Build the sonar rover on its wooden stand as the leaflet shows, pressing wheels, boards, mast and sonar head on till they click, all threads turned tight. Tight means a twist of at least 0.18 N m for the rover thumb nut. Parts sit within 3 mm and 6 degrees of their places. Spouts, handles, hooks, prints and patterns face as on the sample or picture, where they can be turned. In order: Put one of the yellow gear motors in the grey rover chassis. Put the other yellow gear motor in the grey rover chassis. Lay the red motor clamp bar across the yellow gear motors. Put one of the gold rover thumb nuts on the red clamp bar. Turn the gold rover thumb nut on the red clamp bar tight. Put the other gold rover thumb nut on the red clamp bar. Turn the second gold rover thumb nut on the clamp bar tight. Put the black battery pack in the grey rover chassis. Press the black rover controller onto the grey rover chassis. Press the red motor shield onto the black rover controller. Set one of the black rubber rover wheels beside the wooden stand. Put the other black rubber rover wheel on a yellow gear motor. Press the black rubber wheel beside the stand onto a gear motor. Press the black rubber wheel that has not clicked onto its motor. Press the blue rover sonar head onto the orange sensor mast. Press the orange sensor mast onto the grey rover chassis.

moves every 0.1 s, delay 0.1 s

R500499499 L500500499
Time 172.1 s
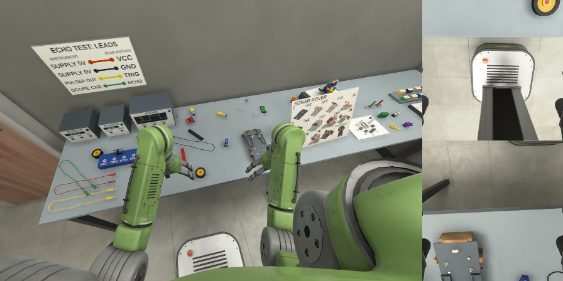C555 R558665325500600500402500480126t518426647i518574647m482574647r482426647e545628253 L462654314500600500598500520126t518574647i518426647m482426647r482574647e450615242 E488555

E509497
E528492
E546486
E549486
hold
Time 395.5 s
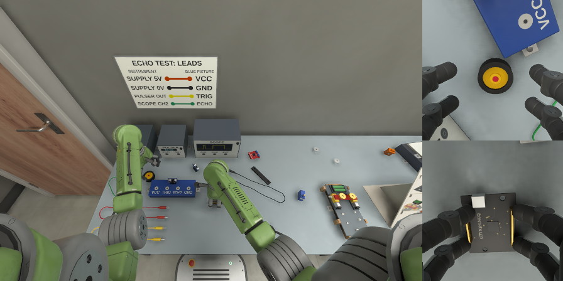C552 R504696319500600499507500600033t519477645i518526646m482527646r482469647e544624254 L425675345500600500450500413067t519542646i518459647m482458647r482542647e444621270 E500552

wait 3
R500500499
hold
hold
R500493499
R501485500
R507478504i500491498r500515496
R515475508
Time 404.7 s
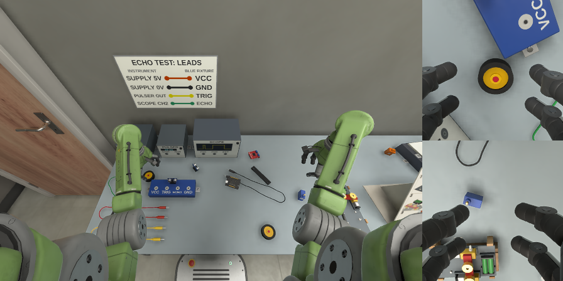C552 R606648330499600500500500600042t518471646i518529647m482526647r482464647e567610269 L425675344500600500450500413067t519542646i518459647m482458647r482542647e444619270 E500552

R546513471500494499500e515507494
R544518469500495499500e513505492
R541523467500496499500
R538527467500496499500
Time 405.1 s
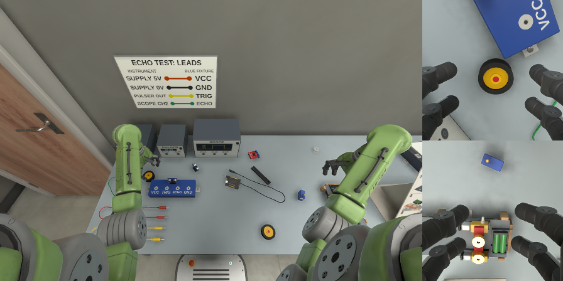C552 R625654318499600501492499600042t518471646i518529647m482526647r482464647e573613266 L425675344500600500450500413067t519542646i518459647m482458647r482542647e444619270 E500552

R536529467500496499500
R534531467500497499500
R532531468
R529529470
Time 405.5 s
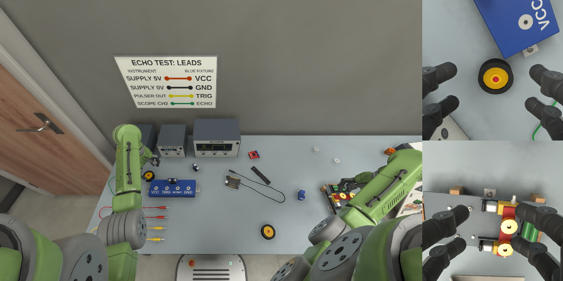C552 R640666305499600501487499599042t518471646i518529647m482526647r482464647e578620262 L425675344500600500450500413067t519542646i518459647m482458647r482542647e444619270 E500552

R522523476
R514517484
R507509492
R502502497
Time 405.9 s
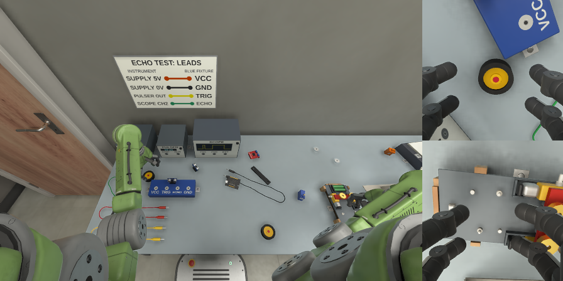C552 R648675296499600501487499599042t518471646i518529647m482526647r482464647e581623261 L425675345500600500450500413067t519542646i518459647m482458647r482542647e443619270 E500552

R499499499
R498499499500499499500
hold
R499499499500500500500
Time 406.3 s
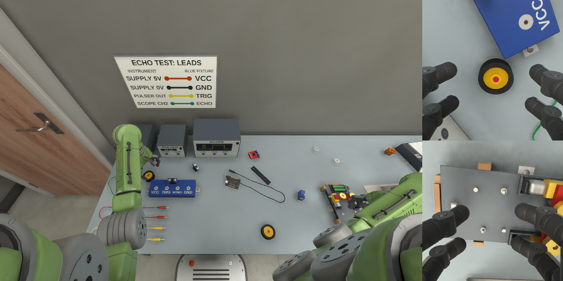C552 R649675296500600500486500599042t518471646i518529647m482526647r482464647e581623260 L425675345500600500450500413067t519542646i518459647m482458647r482542647e444619270 E500552

hold
hold
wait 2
R499499500
R498498500
